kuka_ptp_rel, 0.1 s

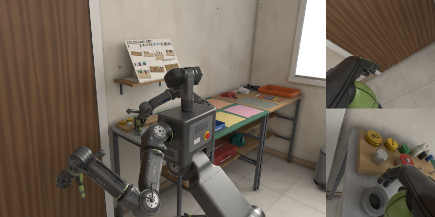R joints 104 26 -106 112 -118 90 -60, 490 -88 29, 7 5 -100, 85 -52 3, 69, tips 15 5 125, 24 89 126, 6 89 125, -10 40 66, -22 39 59. L joints -48 42 94 114 90 -98 -24, 156 570 64, 0 0 -100, -100 0 0, 96, tips 15 12 123, 21 -106 124, 4 -106 125, -13 -107 122, -28 -104 102. Torso joints 264. Base. Camera -716 1004 711, 63 -71 -31, -75 -67 0

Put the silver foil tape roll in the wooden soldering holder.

R: PTP_REL {A1 -0.22, A2 0.03, A3 -0.20, A4 0.03, A5 -0.30, A6 -0.15, A7 0.15}
R: GRIP(69.1)
